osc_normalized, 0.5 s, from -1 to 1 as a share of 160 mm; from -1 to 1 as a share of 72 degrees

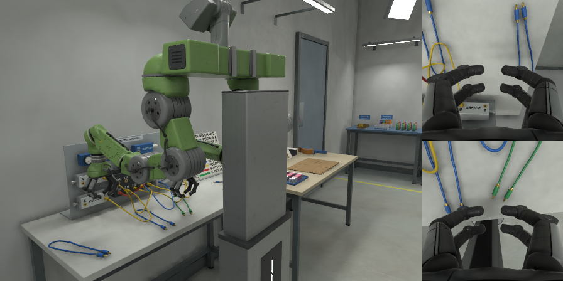R 348 -119 104, 1 -1 -100, -9 -100 1, 26, tips 19 -21 130, 18 21 130, -18 21 130, -18 -21 130. L 473 222 173, 1 -1 -100, 0 100 -1, 26, tips 18 21 131, 18 -21 131, -18 -21 131, -18 21 131. Base. Camera -599 778 578, 64 -75 -16, -76 -65 -2

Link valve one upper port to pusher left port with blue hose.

[0.017, -0.014, -0.008, 0.002, 0.002, 0.000, 0.59, 0.000, 0.000, 0.000, 0.000, 0.000, 0.000, 0.000, 0.000, 0.000, 0.000, 0.000, 0.000, 0.018, -0.015, -0.004, 0.002, 0.002, 0.000, 0.58, 0.000, 0.000, 0.000, 0.000, 0.000, 0.000, 0.000, 0.000, 0.000, 0.000, 0.000, 0.000, 0.015, -0.009, 0.000]
